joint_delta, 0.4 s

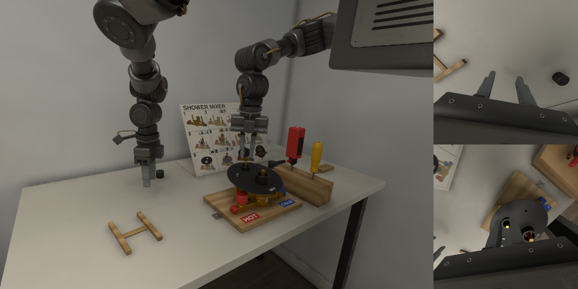R joints 81 -5 -109 83 -71 -7 41, 452 24 150, 0 0 -100, -67 -74 0, 18. L joints 78 21 -126 58 -49 9 8, 594 297 61, 0 -1 -100, 81 -59 1, 44. Torso joints 919. Base. Camera -74 506 386, 79 -54 -29, -56 -83 4

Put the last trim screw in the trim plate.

R508622479498538513379500 L501500500501499499501500 B500500500
